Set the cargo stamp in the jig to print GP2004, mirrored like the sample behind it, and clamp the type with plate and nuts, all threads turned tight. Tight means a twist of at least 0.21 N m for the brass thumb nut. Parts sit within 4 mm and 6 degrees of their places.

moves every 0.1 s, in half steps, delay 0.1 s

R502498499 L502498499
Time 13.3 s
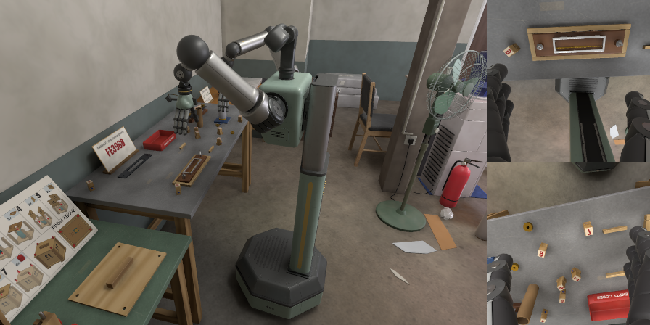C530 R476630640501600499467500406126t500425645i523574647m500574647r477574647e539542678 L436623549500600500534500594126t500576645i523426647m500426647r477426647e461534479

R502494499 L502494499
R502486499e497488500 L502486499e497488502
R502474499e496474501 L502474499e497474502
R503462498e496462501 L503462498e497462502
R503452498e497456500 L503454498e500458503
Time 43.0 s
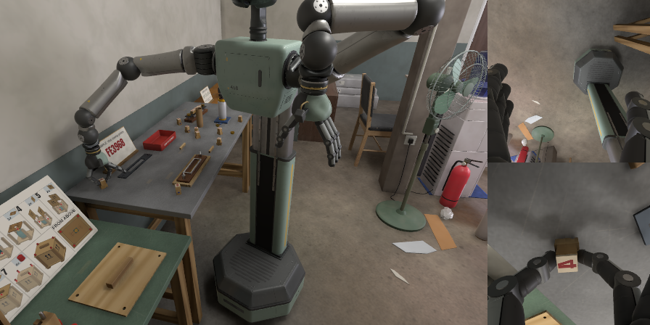C530 R335680519500600501567500574017t500480644i523600631m500515645r477601630e375563565 L538582408500600499416500555126t500576645i523426647m500426647r477426647e605506441

R503472500t500527487i500494505m500462476r500494505
R503452500t500527487i500496503m500462476r500494505
R502438503i500496503r500493505
R501434502r500493505
R503438500r500493504
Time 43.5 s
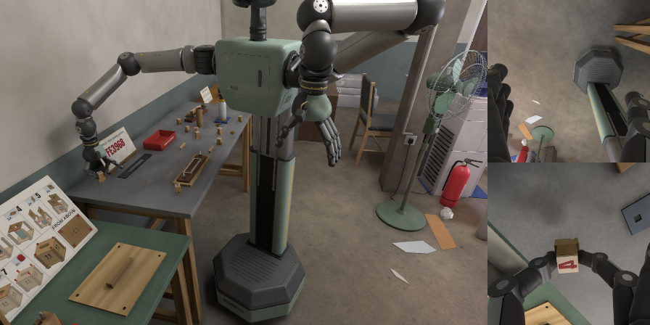C530 R335669520500600501567500574015t500481643i523591639m500514645r477592638e374559569 L538582408500600499416500555126t500576645i523426647m500426647r477426647e605506441

R503452500r500493504
R501468502
Ri500499501r500494503
R503494500
Rr500495502
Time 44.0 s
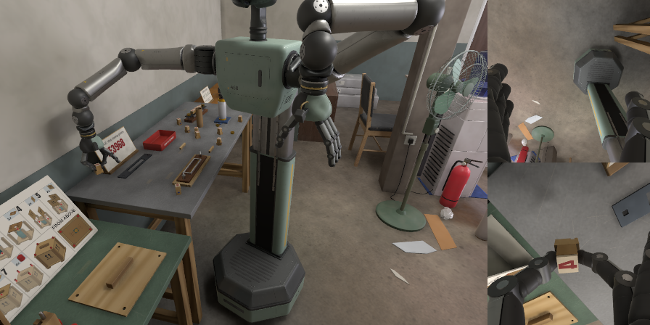C530 R335660519500600501567500574015t500481643i523589640m500514645r477582643e375555572 L538582408500600499416500555126t500576645i523426647m500426647r477426647e605506441

hold
Rt500526488r500497501 B499500499
B494499491
B484498475
B472497458
B463497445
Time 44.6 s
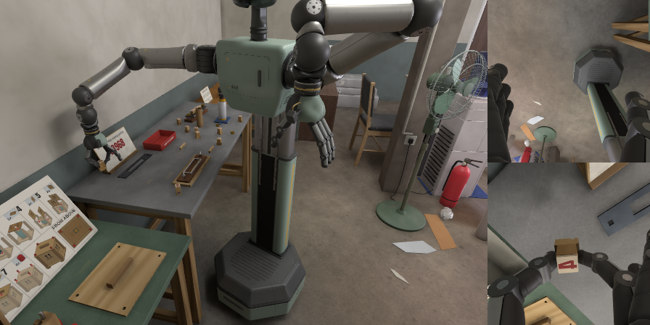C530 R336660531500600502571499571015t500481644i523588640m500514645r477578645e377555580 L533582409500600500419500559126t500576645i523426647m500426647r477426647e603506441

Rt500525488m500463477 B458497437
B456497435
B458496438
R501498492500500500500 B464497446
B474498460
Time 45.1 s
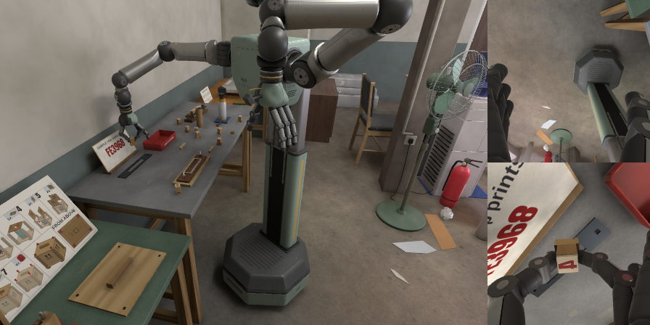C530 R351660596500600500585500552015t500481644i523588640m500514645r477578645e401555631 L515581432499600499435500576126t500576645i523426647m500426647r477426647e589506443

B485499476
hold
R498500494
hold
hold
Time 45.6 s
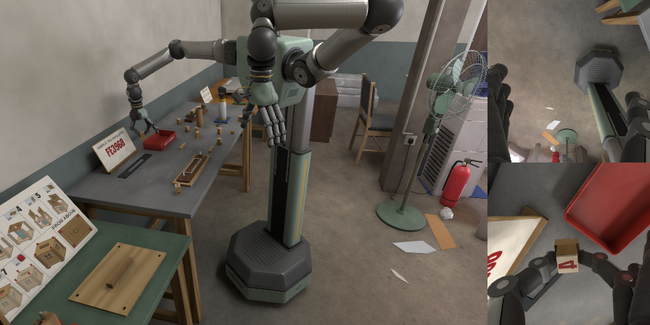C530 R356660609500600500588500547015t500481644i523588640m500514645r477578645e411555646 L510582436500600500440500580126t500576645i523426647m500426647r477426647e584506444

hold
hold
hold
hold
hold
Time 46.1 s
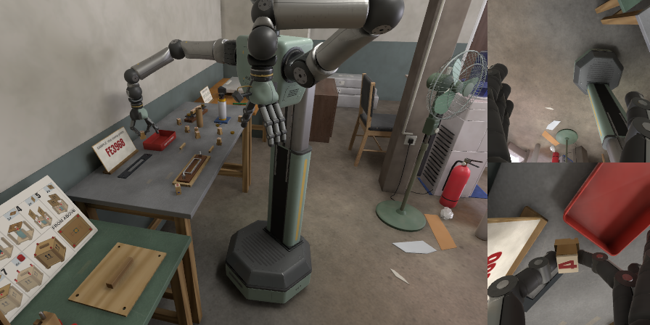C530 R356660610500600500588500547015t500481644i523588640m500514645r477578645e411555647 L510581437499600499440500580126t500576645i523426647m500426647r477426647e584506445

R515498487500504500500 L502500499
R536498474502508499500
R558498458500514497500
R576498441499520496500
R589498426501524494500
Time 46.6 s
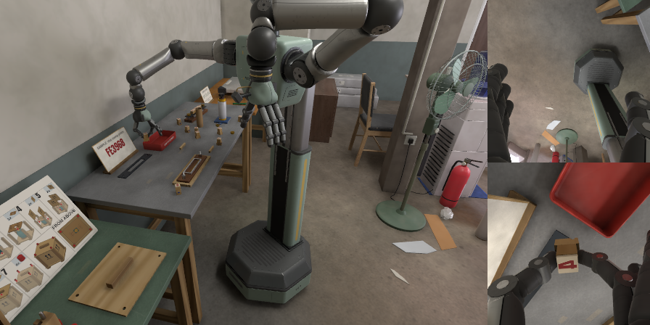C530 R365660603502600501592498540015t500481644i523588640m500514645r477578645e412556648 L510581436499600500440500580126t500576645i523426647m500426647r477426647e584506445

R596500418503526493500
R598500414501526494500e486500471
R600500416501526494500
R599500419500526493500
R601502418500528493500
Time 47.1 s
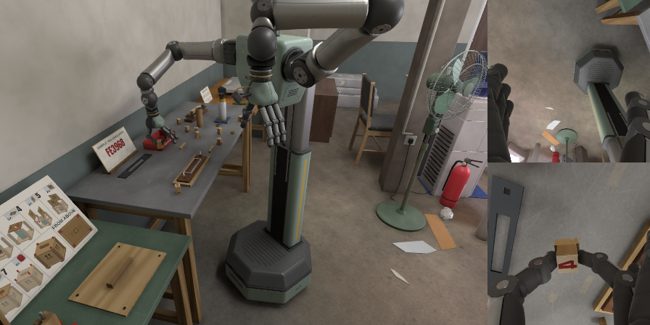C530 R391660580507600501598493516015t500481644i523588640m500514645r477578645e409556642 L510582436499600500440500580126t500576645i523426647m500426647r477426647e584506444

R599500419498528494500
R600500416498528494500e481508440
R596502421497526492500
R594502422497526492500
R586508431498524494500
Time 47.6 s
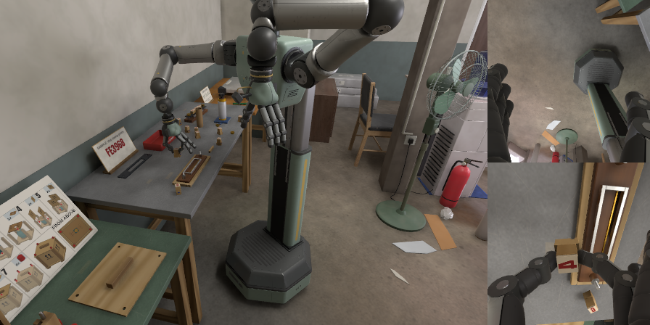C530 R418661558513599498599487491015t500481644i523588640m500514645r477578645e405560628 L510582436499600500440500580126t500576645i523426647m500426647r477426647e584506445

R571512441499520496500
R548520463499512496500
R526522481498506497500
R509514496
hold
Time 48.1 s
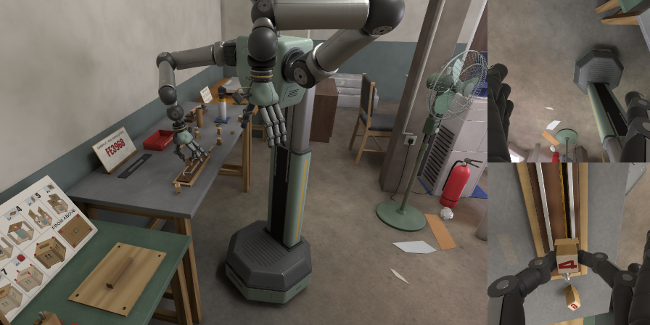C530 R432666546516599496596484479015t500481644i523588640m500514645r477578645e403566615 L510582436499600500440500580126t500576645i523426647m500426647r477426647e584506445

hold
hold
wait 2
R500500503
hold
hold
